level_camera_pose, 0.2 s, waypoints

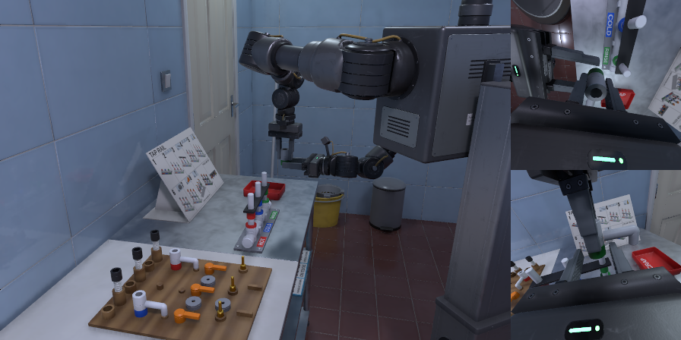R 114 452 1374, -92 5 38, 38 -1 92, 48. L 103 429 1380, 1 100 0, -92 0 40, 31. Camera 682, 0 33 94, 100 1 0
R529613594408505538538499592048 L526607595501600500408500540031

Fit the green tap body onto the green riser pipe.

R536613591408505539539500592048 L526607595500600500408500540000
